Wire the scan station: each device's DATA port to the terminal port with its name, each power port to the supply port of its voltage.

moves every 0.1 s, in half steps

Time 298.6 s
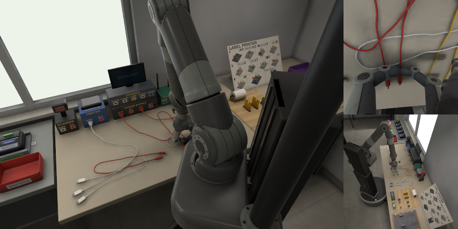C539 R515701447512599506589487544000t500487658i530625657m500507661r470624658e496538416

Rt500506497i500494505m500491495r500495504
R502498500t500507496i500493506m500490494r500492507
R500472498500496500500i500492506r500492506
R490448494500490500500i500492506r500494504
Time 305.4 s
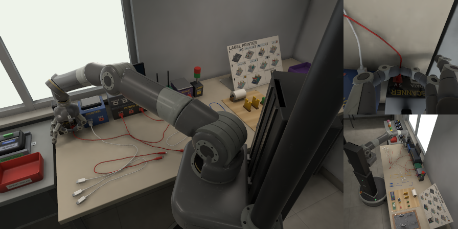C539 R367694461493600499412493452000t500486660i530595676m500508661r470595676e453593415

R499502504
hold
R497500505
R497500503
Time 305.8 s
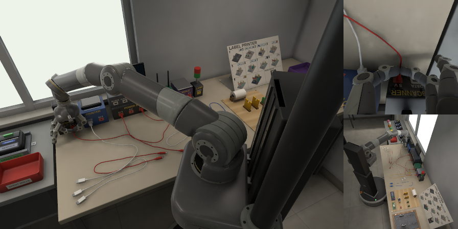C539 R367694461493600499412493452000t500486660i530595676m500507661r470595676e452593415

hold
R498500500
hold
Rt500504496i500509496m500495496r500508496
Rt500498497i500517491m500504498r500519489
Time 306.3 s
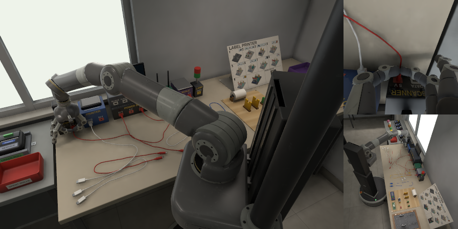C539 R367694461493600499412493452000t500486660i530597676m500507661r470596676e453593415

R500500500t500495498i500521488m500509499r500521487
Rt500495499i500516489m500510500r500518488
Rt500495500i500512491r500514489
Rt500496500i500510492m500503500
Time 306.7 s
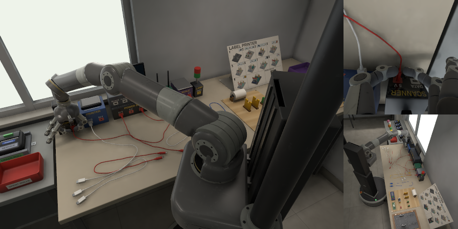C539 R366694461493600499413493452011t500482658i530618663m500516660r470620661e453593415

Rt500499500
R502494500t500496500m500504500
R506472490500502498500t500496500m500505500
R516454480500508498500
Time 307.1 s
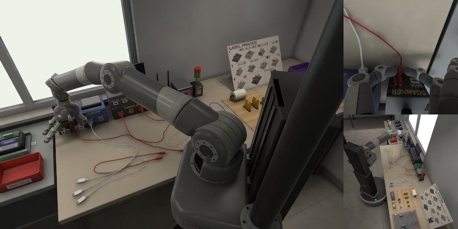C539 R367692460493600499412493453018t500478658i530623658m500520660r470624657e453590415

R539460472498520499500
R561476471498532499500
R578488472498540499500
R591494468497546497500
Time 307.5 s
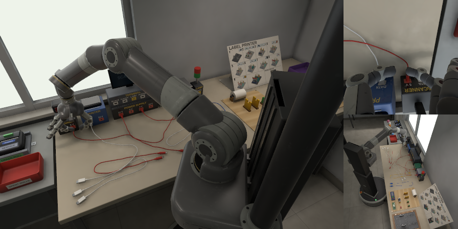C539 R379686454493600500404493473022t500476658i530623658m500522660r470625657e461569415

R599498465497550497500
R600500464499552496500
R601502466497552495500
R600502464497552495500
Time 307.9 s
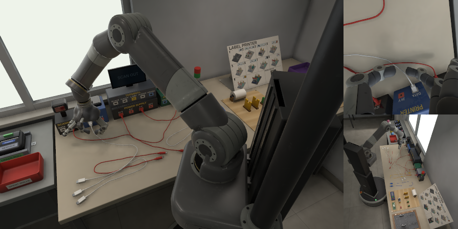C539 R401685446495600501401495513022t500476658i530623658m500522660r470625657e469551410

R601502466497552495500
R600500464497550497500
R601500466497550497500
R601500466497552495500
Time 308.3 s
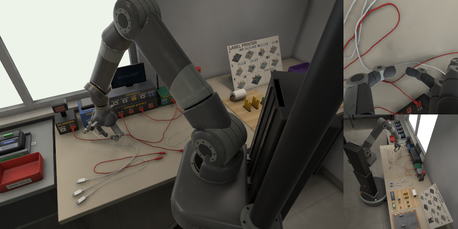C539 R424686439497600501414497551022t500476658i530623658m500522660r470625657e476539403

R599500467497552495500
R595502468499552496500
R569502478499538496500
R529500491497516497500
